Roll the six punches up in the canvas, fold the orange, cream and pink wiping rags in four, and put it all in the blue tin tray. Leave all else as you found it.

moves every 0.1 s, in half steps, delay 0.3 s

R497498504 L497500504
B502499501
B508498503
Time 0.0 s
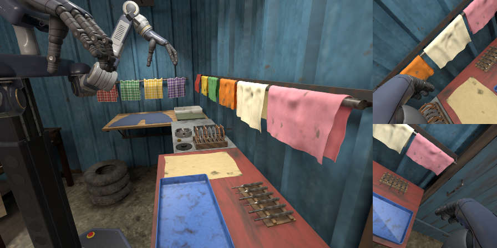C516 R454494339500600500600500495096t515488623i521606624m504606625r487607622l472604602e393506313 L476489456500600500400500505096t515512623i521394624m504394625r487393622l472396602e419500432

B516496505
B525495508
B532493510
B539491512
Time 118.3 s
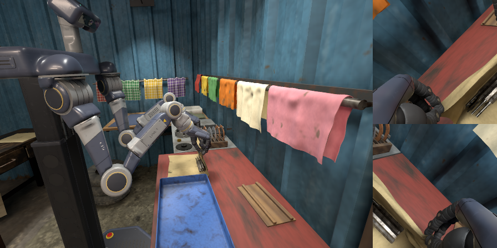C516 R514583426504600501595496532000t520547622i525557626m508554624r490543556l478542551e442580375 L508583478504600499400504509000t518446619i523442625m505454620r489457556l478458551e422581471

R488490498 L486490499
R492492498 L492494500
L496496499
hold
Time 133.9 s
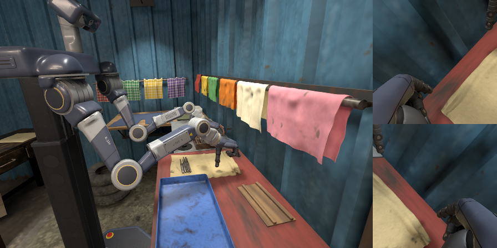C516 R545596429516598507590483540069t515489623i515603624m506543575r490540566l479539559e452575374 L538595485517599497403517517069t516510624i515396624m506457575r490460566l479461559e435575471

R455496501499476504500t500503501i500496501m500500499r500501500l500500501 L454496497500526502500t500497500i500499499m500500501r499500500l500500501
R455496501499476504500t500510501i500489501m500500498r500500498l500500499 L454498497499526504500t500498499i500498498m500500501
R455496501500476502500t500496498i500503498m500500502r500500501l500500501 L454498497501526504500t499502499r500500501l500500501
R455498501498476502500t500498498i500501498 L454498497502526502500t499498499i499500498
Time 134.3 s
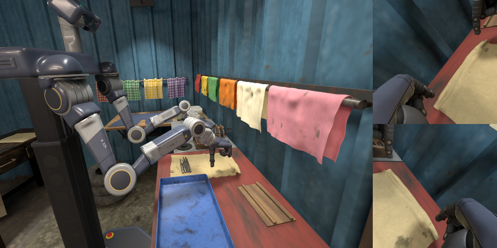C516 R536595430514599508583484553053t515500626i515593627m506544573r490540565l479539558e448577371 L529595484515599495407516533055t516502626i515408627m506456573r490460565l479461559e432578474

R453498501497476504500t500497498i500503498 L456498497500526502500t500496500i500503498
R453498501497476504500t500502500i500497500 L456500497499526504500t500496500
R455500501498476502500t500505500 L456498497502526502500t500496500i500500499
R455500501498478502500t500506501i500493501m500500499 L456498495502526502500t500496500i500504500
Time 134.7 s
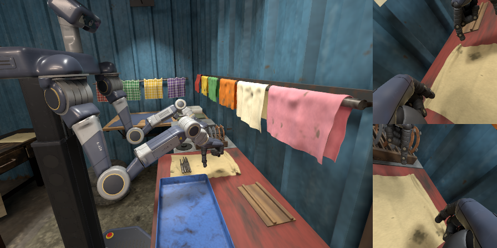C516 R526595430510599509572486568054t515499625i515593625m506543574r490541566l479539559e443579369 L519595483512599493415514551054t515501625i515407627m506456574r490460566l479461560e429580477

R453498501497476504500t501516500i501483500m500500497r500500498l500500498 L456500495502526502500t500496500i500505500
R453498499497476504500t500504500i500496500m501500500r500499500l501500500 L456500495502526502500t500496500
R455500499498476502500i500500499m500500501 L456500495502524502500t500496500i500504500
R455502501498476502500t499500499i499503499r500500501 L458502494502524502500t500496500i500505500e496500499
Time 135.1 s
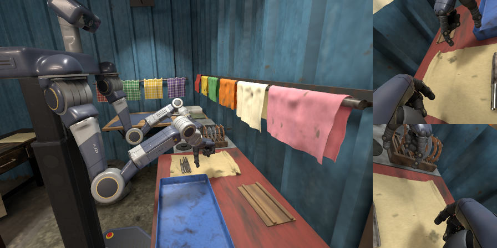C516 R515595430507599509557489581042t515507625i515584626m506544573r490541565l478539559e439580368 L508595482509599492428512569046t515496625i515413625m506456574r490460566l479461560e426582479

R453504501498476502500l500500501 L458502494502526502500t500496500
R453506499498476502500t500502500i500497500 L459504492502526502500i500505500
R453508501498474502500t500503500i500496500e489502494 L459508492504526503500t500497500
R453510501498476502500t501513499i501487499m500500498r500500498l500500498 L459512492504526503500t500497500i500505500
